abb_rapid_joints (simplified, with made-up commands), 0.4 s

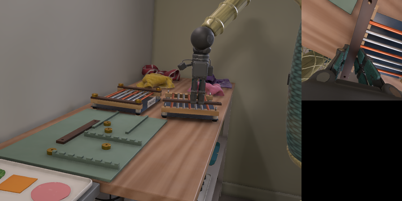R joints 137 45 27 133 -80 -51 44, 530 -241 92, -1 1 -100, 39 -92 -2, 26. Torso joints 674. Base. Camera 147 862 366, 46 -86 -24, -88 -48 5
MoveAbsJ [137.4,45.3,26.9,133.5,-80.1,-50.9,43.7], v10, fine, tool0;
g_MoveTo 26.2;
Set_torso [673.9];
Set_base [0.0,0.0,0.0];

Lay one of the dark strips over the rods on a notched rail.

MoveAbsJ [136.4,49.7,26.4,130.6,-75.8,-50.6,35.0], v60, fine, tool0;
g_MoveTo 15.9;
Set_base [0.1,0.0,0.0];
